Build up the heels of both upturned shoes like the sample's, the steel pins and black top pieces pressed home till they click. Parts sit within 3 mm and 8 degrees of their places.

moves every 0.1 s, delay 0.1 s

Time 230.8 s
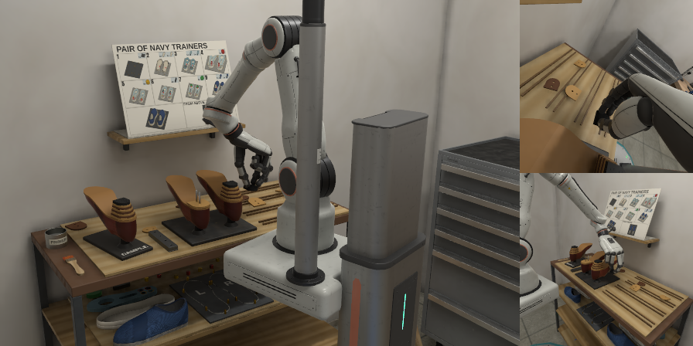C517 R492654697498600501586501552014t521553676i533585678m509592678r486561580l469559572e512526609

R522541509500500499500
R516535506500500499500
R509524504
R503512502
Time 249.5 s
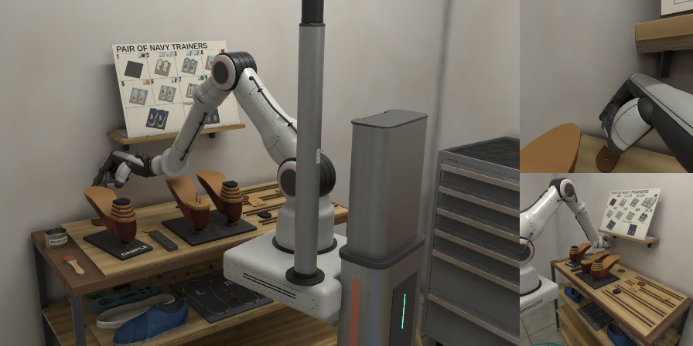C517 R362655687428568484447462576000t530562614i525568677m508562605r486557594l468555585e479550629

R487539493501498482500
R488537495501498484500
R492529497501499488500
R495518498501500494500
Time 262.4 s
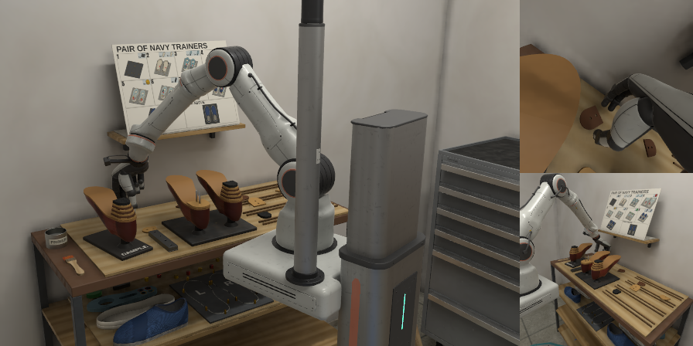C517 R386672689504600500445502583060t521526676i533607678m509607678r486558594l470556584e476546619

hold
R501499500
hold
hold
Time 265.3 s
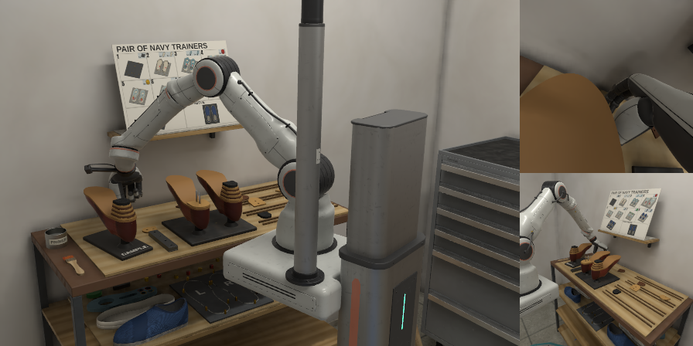C517 R381676686503600499469502595043t522537676i533605678m509598678r486557593l470556584e469551617

R501494500r500500496l501501496
R501494500r500500496l501501496
Rr500500496
Rr500501496l500501497
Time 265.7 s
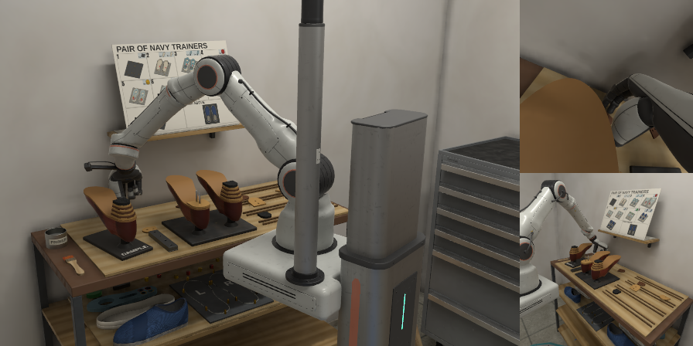C517 R381674686503600499469502595042t521537676i533603677m509599678r486557587l470557578e470550616

Rr500501496l500501497
hold
R501498500r500501496l500501497
R502492499500499500500
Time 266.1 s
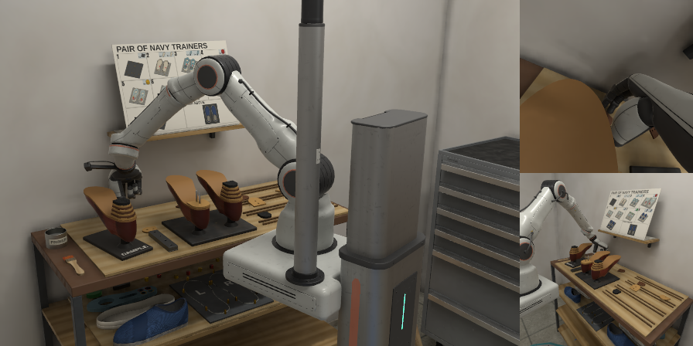C517 R381674686503600499469502595042t521537676i533603677m509599678r486558583l470558575e470550616

R505485497500497500500
R512477490500495501500r499502498l500501498
R520472483500492501500
R527469477500488500500
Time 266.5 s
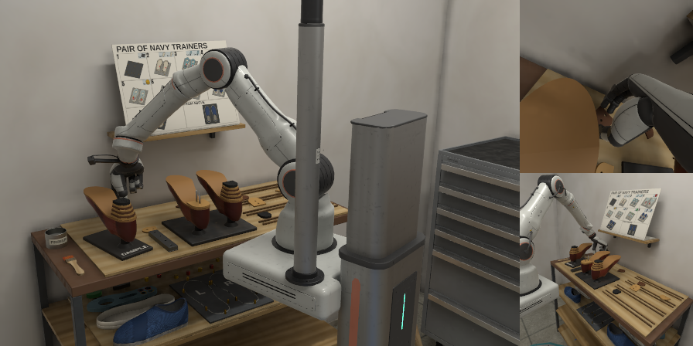C517 R385667683502600499463501593042t521537676i533603677m509599678r486560580l469559573e474545614

R533470472500486500500
R537471470500485500500
R539473471499484500500
R537476474499485500500
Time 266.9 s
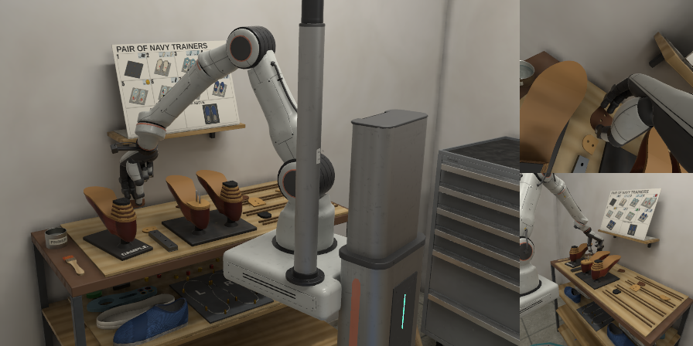C517 R401653669501600501442499581042t521537676i533603677m509599678r486560580l469560572e497529602

R534479477499486500500
R530482480498488500500
R527485484498490500500
R524487486499492499500
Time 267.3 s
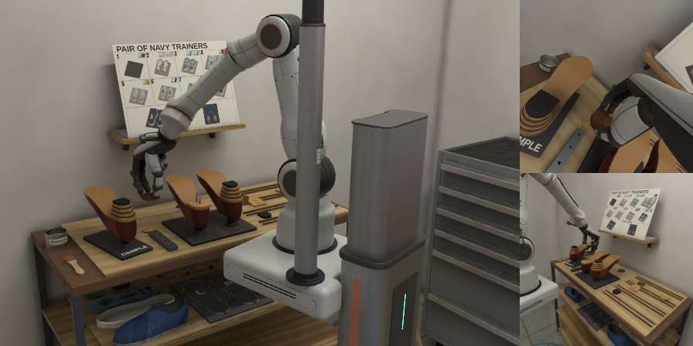C517 R413645662499600501429499570042t521537676i533603677m509599678r486560580l469560572e510524595

R524487486499493499500
R524487487499493500500
R526486488499493500500
R531483488499494499500
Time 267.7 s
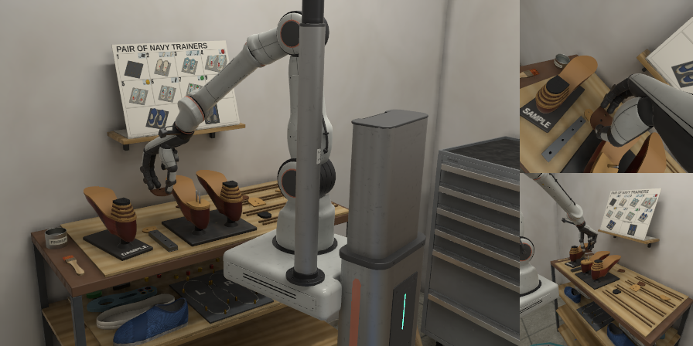C517 R423640656499600502422498562042t521537676i533603677m509599678r486560580l469560572e522522588

R536481488499495499500
R543480492
R546482497
R539491505
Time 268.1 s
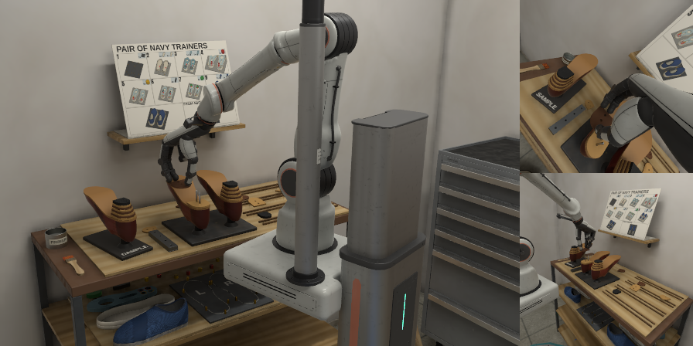C517 R442631652498600502418498558042t521537676i533603677m509599678r486560580l469560572e540524571

R528502511
R515510510
R506513506
R502509503
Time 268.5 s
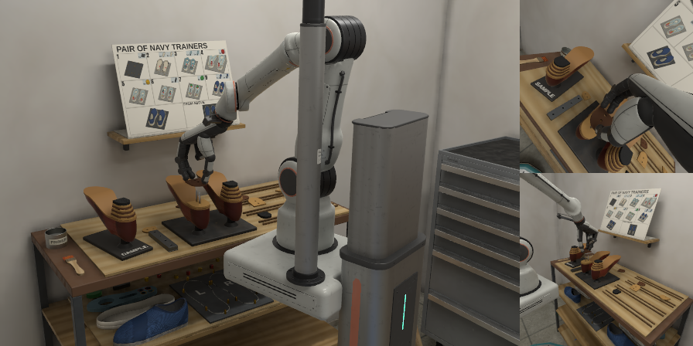C517 R449633655499600501418499557042t521537676i533603677m509599678r486560580l469560572e540524568

hold
R501500500500500500500
hold
hold
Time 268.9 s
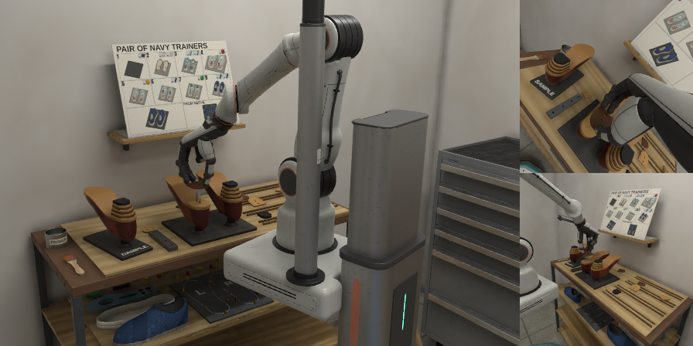C517 R450634655499600501418499557042t521537676i533603677m509599678r486560580l469560572e539524569

hold
hold
hold
R500500500
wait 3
R501503500500502500500
R501507499500503500500
R501508499499503500500
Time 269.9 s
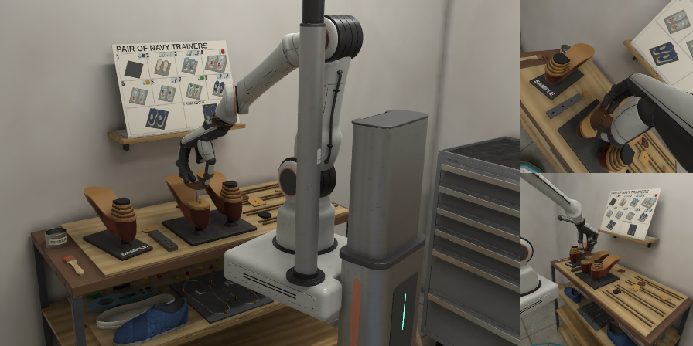C517 R450636655500600500419499559042t521537676i533603677m509599678r486560580l469560572e539524570

R500507500
R500505501
R500503501
R501502501
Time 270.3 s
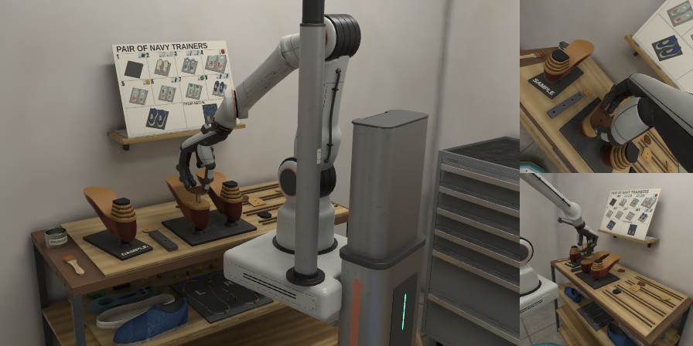C517 R450638655500600500420500561042t521537676i533603677m509599678r486560580l469560572e538523571

R501503501
R500504501
R500505500
hold
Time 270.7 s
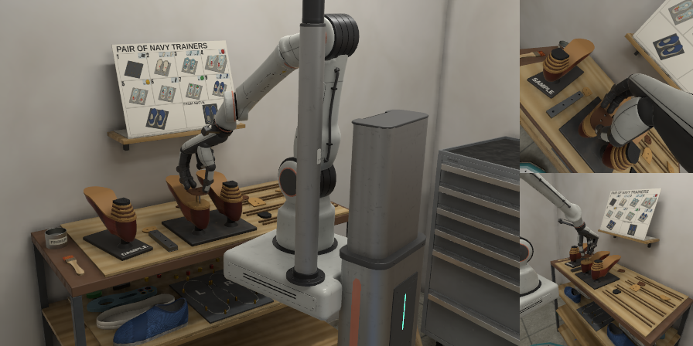C517 R450640656500600500420500561042t521537676i533603677m509599678r486560580l469560572e537523572

hold
hold
R500504500
R500509500
